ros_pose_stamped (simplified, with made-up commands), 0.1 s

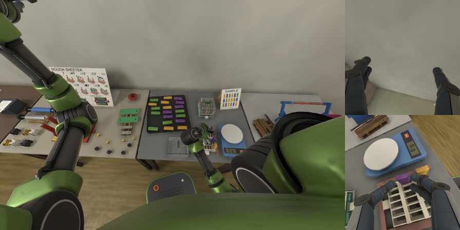R 313 -335 77, -21 -64 -74, -86 48 -17, 30, tips 0 -24 146, 12 24 147, -12 23 146. L 714 346 728, 94 17 28, 26 16 -95, 126, tips 0 75 145, 12 -74 147, -12 -74 147. Base. Head -14 57. Camera 101 -16 781, 53 -13 -84, -24 -97 0
right_pose: {position: {x: 0.3135, y: -0.3347, z: 0.0772}, orientation: {x: 0.445, y: -0.820, z: 0.247, w: 0.263}}
right_gripper: {position: 0.0304}
right_thumb: {thumb_x: 0.0000, thumb_y: -0.0243, thumb_z: 0.1457}
right_index: {index_x: 0.0115, index_y: 0.0237, index_z: 0.1470}
right_middle: {middle_x: -0.0115, middle_y: 0.0226, middle_z: 0.1462}
left_pose: {position: {x: 0.7142, y: 0.3459, z: 0.7278}, orientation: {x: -0.436, y: 0.410, z: -0.479, w: 0.642}}
left_gripper: {position: 0.1261}
left_thumb: {thumb_x: 0.0000, thumb_y: 0.0752, thumb_z: 0.1454}
left_index: {index_x: 0.0115, index_y: -0.0741, index_z: 0.1465}
left_middle: {middle_x: -0.0115, middle_y: -0.0741, middle_z: 0.1465}
base: {forward: 0.0000, left: 0.0000, turn_left: 0.000}
head: {pan: -0.242, tilt: 0.994}

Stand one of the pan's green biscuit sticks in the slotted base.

right_pose: {position: {x: 0.3203, y: -0.3218, z: 0.0924}, orientation: {x: 0.459, y: -0.828, z: 0.219, w: 0.235}}
right_gripper: {position: 0.0305}
right_thumb: {thumb_x: 0.0000, thumb_y: -0.0242, thumb_z: 0.1457}
right_index: {index_x: 0.0115, index_y: 0.0241, index_z: 0.1470}
right_middle: {middle_x: -0.0115, middle_y: 0.0227, middle_z: 0.1461}
left_pose: {position: {x: 0.7140, y: 0.3460, z: 0.7279}, orientation: {x: -0.436, y: 0.410, z: -0.479, w: 0.642}}
base: {forward: -0.0003, left: -0.0001, turn_left: 0.000}
head: {pan: -0.240, tilt: 0.994}
